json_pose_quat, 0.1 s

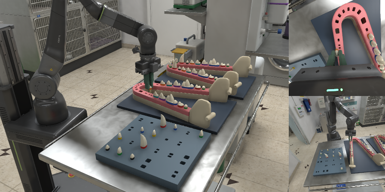R 491 163 976, 0 0 -100, 43 90 0, 12. Base. Camera 907 -880 1494, -35 82 -45, 93 37 -5
{"arm": {"position": [0.491, 0.163, 0.976], "rotation": [0.001, 0.219, 0.976, -0.002], "gripper": 0.012}, "base": [0.000, 0.000, 0.000]}

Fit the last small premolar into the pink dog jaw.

{"arm": {"position": [0.489, 0.176, 0.979], "rotation": [0.000, 0.191, 0.982, -0.002], "gripper": 0.000}}
